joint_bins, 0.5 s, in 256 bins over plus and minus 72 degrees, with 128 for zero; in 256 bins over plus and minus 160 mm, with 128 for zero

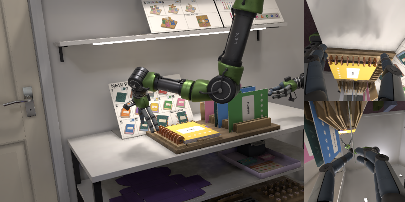R joints 37 -8 93 -100 88 -12, 398 -192 945, -4 98 -21, -100 -4 2, 7, tips 0 -12 145, 12 12 146, -12 12 146. L joints 39 9 93 34 -79 142, 494 445 893, -1 -21 -98, 100 -7 0, 126, tips 0 75 146, 12 -73 147, -12 -74 146. Torso joints 696. Base. Camera -796 1016 1295, 89 -41 -21, -43 -90 -8

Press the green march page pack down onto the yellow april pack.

122 125 131 128 121 129 15 128 128 128 128 128 128 128 128 128 128 128 128 128 128 128 255 128 128 128 128 128 128 128 128 128 128 128 128 128
